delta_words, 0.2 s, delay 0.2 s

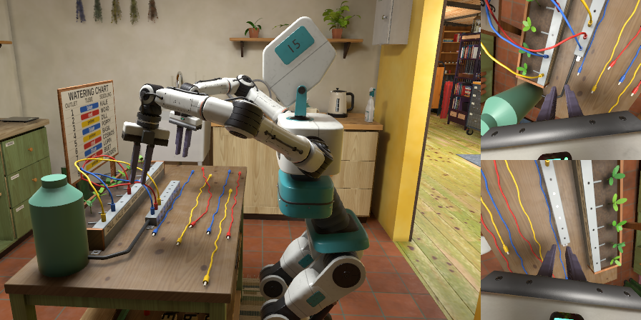R -239 399 1525, -16 98 10, -89 -19 42, 24. L -306 370 1089, -21 97 -7, 89 22 39, 21. Base. Camera 570, 0 27 96, 100 -1 0

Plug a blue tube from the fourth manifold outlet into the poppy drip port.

R right 4 down 15 away 94 tipaway 14 ccw 6 tipright 7 L right 18 down 30 away 23 tipnear 14 cw 8 tipright 7 B500500500
